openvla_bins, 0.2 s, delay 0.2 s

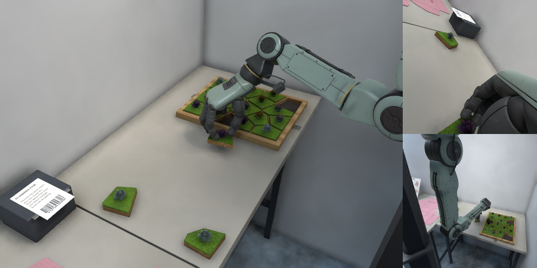R 60 -8 1035, -2 80 60, -99 8 -14, 25, tips 20 34 149, 31 78 150, 8 78 150, -14 49 73. Base. Camera 671, 2 -80 -59

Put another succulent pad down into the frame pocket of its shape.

129 116 131 126 163 154 24 128 128 128 128 128 128 128 128 128 128 129 127 128 128 128
